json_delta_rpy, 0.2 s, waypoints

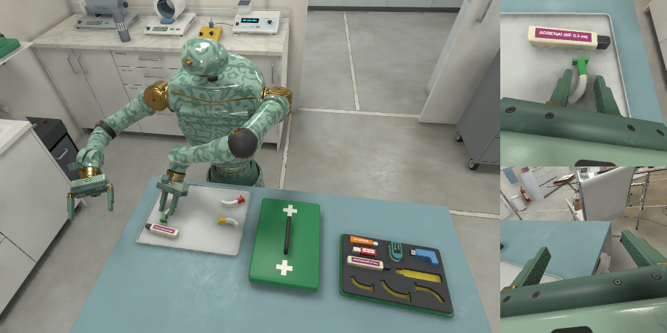R 616 -312 162, 88 41 -23, 42 -91 0, 110. L 492 -134 33, 65 -21 -73, -31 -95 0, 34. Base. Camera 1087 321 931, -68 -14 -72, -16 99 -4

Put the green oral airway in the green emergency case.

{"right": {"position": {"x": 0.1, "y": 0.1, "z": -0.1}}, "left": {"position": {"x": 0.0, "y": 0.2, "z": -1.5}}, "base": {"forward": 0.0, "left": -0.2, "turn_left": 0.0}}
